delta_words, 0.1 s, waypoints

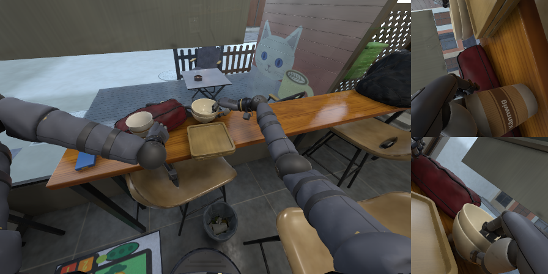R 53 432 599, -50 84 21, -77 -54 34, 2, tips 16 38 124, 23 57 125, 4 54 125, -13 57 122, -27 65 109. L -222 401 386, -74 53 42, -50 -1 -87, 96, tips 15 11 123, 21 -103 125, 4 -105 125, -12 -105 122, -28 -103 103. Base. Head 0 45. Camera 1495, 0 71 71, 100 0 0

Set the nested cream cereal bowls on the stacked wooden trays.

R right 0 tipaway 0 close 2t501530485i497481491m500491496r501495498l500499500 L right 0 ccw 1 close 17t500489501i500510500m500512500r500512500l501508504 B500500500
